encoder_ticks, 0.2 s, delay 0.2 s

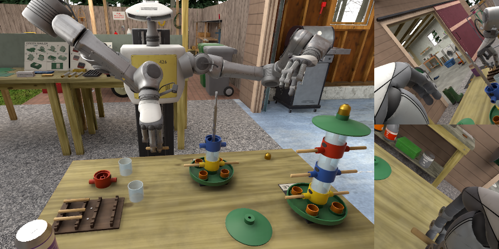R joints 116 44 -116 125 59 -61 120, 607 -34 154, 0 0 -100, 100 -7 0, 3, tips 17 39 134, 25 59 135, 6 58 135, -11 46 61. L joints 14 78 22 106 123 -69 -29, 552 434 312, 29 -40 -87, -51 70 -50, 66, tips 12 -10 134, 25 -92 136, 7 -92 135, -11 -44 72. Torso joints 574. Base. Camera 1238 -65 513, -89 19 -41, 20 98 1
3371,2550,732,3465,2722,1355,3411,3,17,39,134,25,59,135,6,58,135,-11,46,61,2213,2937,2296,3255,3443,1268,1713,66,12,-10,134,25,-92,136,7,-92,135,-11,-44,72,574,0,0,2048

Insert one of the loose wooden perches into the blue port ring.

3387,2427,776,3420,2775,1321,3468,0,17,57,128,24,50,131,6,50,131,-11,46,61,2214,2938,2295,3256,3443,1268,1714,66,12,-10,134,25,-92,136,7,-92,135,-11,-44,71,573,0,0,2048
